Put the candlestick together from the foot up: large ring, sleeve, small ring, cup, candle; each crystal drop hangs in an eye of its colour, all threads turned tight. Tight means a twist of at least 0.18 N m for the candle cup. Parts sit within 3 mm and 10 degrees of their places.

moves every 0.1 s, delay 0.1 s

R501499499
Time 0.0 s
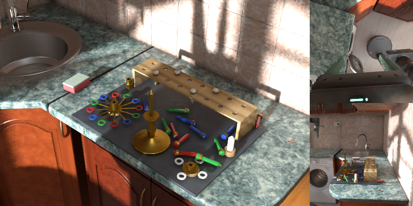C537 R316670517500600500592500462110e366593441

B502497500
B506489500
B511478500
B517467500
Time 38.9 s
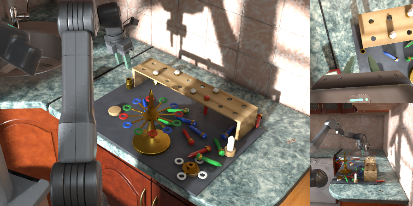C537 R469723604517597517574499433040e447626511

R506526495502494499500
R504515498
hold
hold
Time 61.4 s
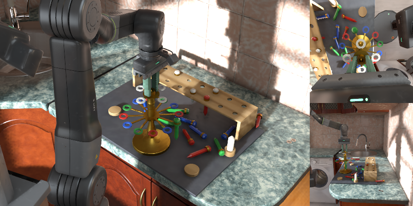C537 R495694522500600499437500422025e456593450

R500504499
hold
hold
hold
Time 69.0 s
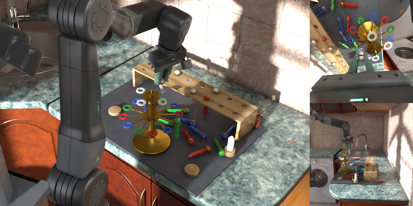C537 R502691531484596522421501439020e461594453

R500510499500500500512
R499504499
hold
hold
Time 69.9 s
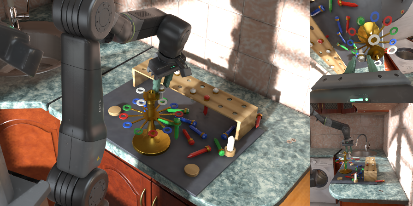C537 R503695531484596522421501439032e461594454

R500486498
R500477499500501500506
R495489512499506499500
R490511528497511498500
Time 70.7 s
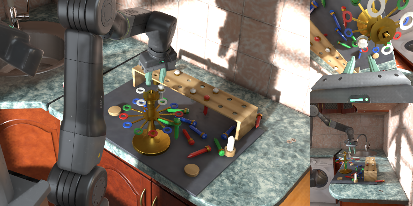C537 R496704548492598519409501459038e462598468

R489545526497513499500
R490546524496513499500
R491545523497512499500
R492543521497511499500
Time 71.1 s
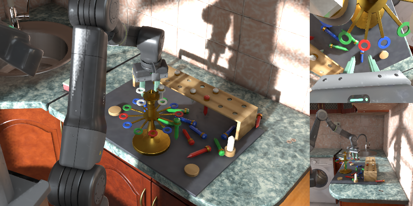C537 R492724560497599514403500477038e463607487

R494537513498508499500
R497528506500504500500
R499514501
hold
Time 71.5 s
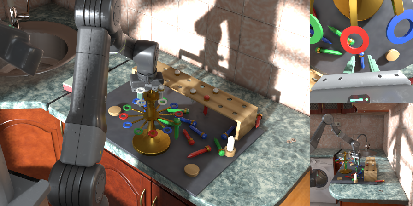C537 R490737564498599512401500485038e463614497

R500499499500500500500
hold
R500501499
R499508499
R499515499
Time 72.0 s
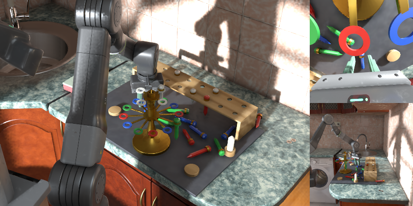C537 R490738564498599512401500485038e463615498

R500517499
R500515499500499500500
R500510499
R500504499500500500462
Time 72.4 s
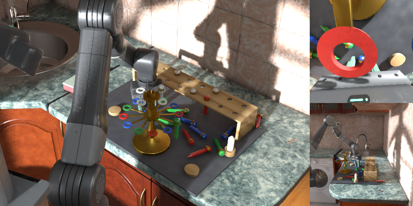C537 R490745564498599512401500484038e464618501

R500501499
hold
hold
hold
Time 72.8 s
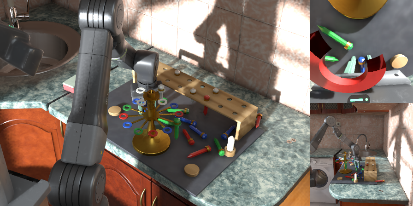C537 R490745564498599512401500484020e464618502

hold
R500497499
R499486498499499500500
R498473496497498499500
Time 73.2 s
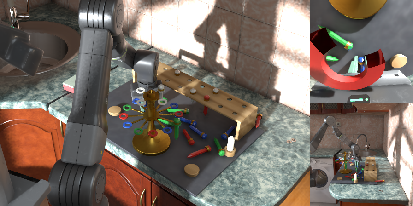C537 R490743564498599511401500484020e464617500

R492463489491493498500
R487457481483488496500
R483455475477484493500
R481454472474481490500
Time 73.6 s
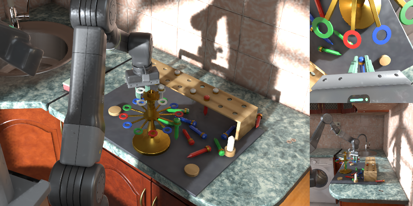C537 R485726557504599489405500468020e458611494

R482454470473481487500
R484454470474481485500
R486456470476481483500
R488459469477481482500
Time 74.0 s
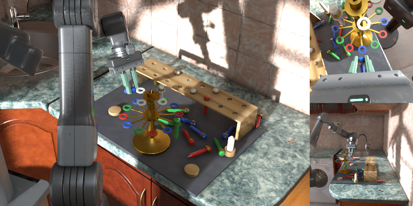C537 R478707545532585459419503442020e447609491

R491463466478481481500
R494467464478481480500
R498474460480482479500
R501481457481482479500
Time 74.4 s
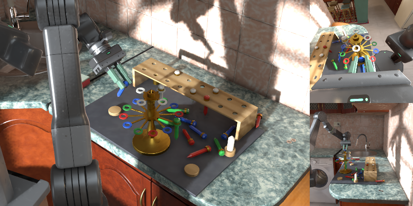C537 R475693529567556450439502421020e438606485

R505487454484482478500
R506493455487483478500
R506502464491487483500
R504508477495492489500
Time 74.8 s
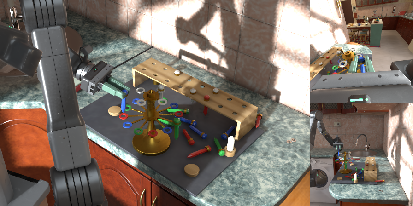C537 R478690510591520463463500407020e432604480

R502507489498497494500
R501503496499499498500
hold
hold
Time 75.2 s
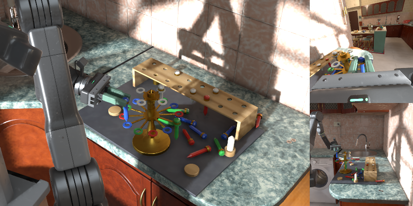C537 R478692509592516465464500407020e431605481

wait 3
R501500500
hold
R500500499
hold
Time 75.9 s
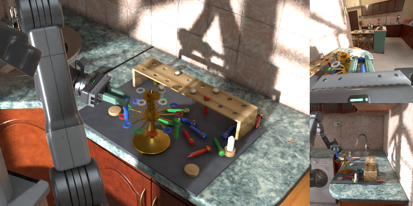C537 R478692509592517465464500407020e431605482

hold
R502507498501501501500
R503514498502501501500
R503520498
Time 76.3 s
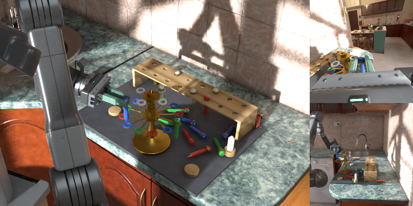C537 R478694509592518464464501407020e430606484

R501522499
R500524500
R500524499
R501522499
